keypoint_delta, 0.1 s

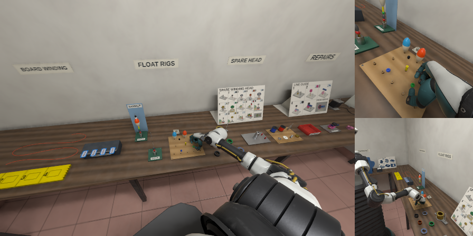R 116 688 489, -30 94 -17, -49 0 87, 18, tips 17 24 107, 17 70 108, 6 43 74, -10 40 66, -22 39 60. Base. Head -34 40. Camera 708, 1 66 75, 100 -1 0

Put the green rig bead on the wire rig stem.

R500511499495499508504499494t500507500i500498499m500500499l500500500 B500500500
